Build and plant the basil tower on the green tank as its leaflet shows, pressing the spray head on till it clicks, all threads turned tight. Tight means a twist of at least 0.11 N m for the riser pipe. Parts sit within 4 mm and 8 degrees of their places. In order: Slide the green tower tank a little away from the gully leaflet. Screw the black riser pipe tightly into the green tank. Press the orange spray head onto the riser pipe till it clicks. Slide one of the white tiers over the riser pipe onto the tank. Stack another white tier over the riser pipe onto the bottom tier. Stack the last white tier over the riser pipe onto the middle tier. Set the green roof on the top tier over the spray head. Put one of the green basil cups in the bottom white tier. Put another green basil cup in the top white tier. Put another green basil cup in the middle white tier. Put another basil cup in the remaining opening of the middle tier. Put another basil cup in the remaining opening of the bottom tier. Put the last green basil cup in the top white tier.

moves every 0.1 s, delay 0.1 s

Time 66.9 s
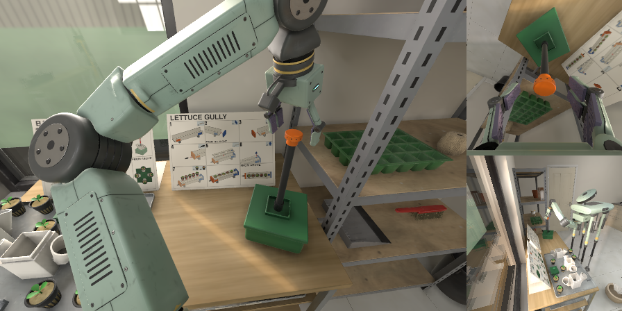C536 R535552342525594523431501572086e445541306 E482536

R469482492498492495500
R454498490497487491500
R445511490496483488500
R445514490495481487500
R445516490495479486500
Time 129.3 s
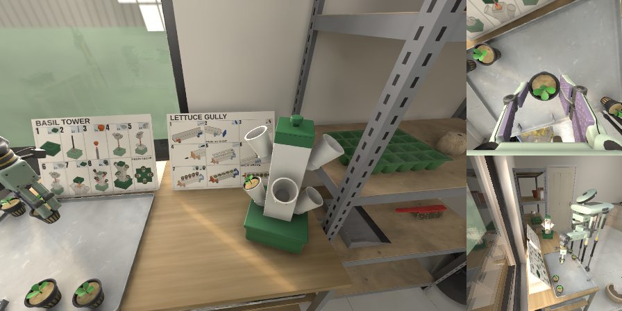C536 R370604333502600502596499472056e408562253 E482536

R551476507504519495500
R551476507504521495500
R552476508504522495500
R551477507504522494500e502492499
R551477507505523494500e504486500
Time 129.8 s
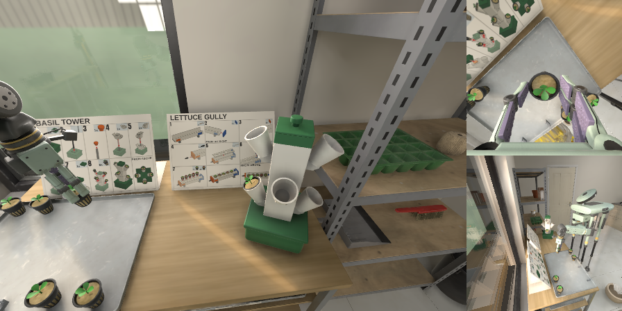C536 R396591337510599507580496440056e408558248 E482536

R551476507505524494500
R551477507505525494500
R551477508505526494500
R552477508506526494500
R552476508506526494500
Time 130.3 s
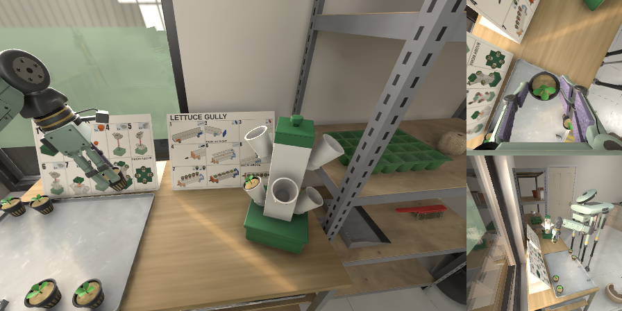C536 R422579340523597509546497411056e410554251 E482536

R550476507505525494500
R551476508505526493500
R552477507505526494500
R551477507505525494500
R550476507505524494500
